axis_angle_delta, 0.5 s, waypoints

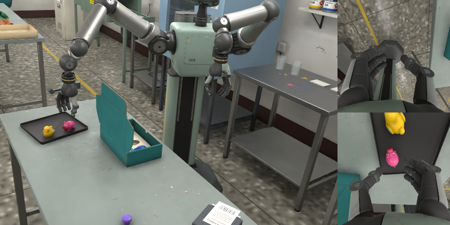R 343 -694 104, -4 -4 -100, -83 -56 5, 49, tips 0 -34 145, 23 32 147, 0 32 147, -23 32 147. L 482 -41 238, 0 0 -100, 0 -100 0, 32, tips 0 25 145, 23 -24 147, 0 -24 147, -23 -24 147. Base. Camera 1841 -618 805, -87 23 -42, 22 97 8

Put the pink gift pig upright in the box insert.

right position: 0.6 -0.3 -2.1; rotation: 0.09 -0.08 0.99 8.5; gripper: 4.8; thumb: 0.0 0.0 0.0; index: 0.0 0.0 0.0; middle: 0.0 0.0 0.0; ring: 0.0 0.0 0.0
left position: 0.0 0.0 0.0; gripper: 3.1; thumb: 0.0 0.0 0.0; index: 0.0 0.0 0.0; middle: 0.0 0.0 0.0; ring: 0.0 0.0 0.0
base: 0.0 0.0 0.0
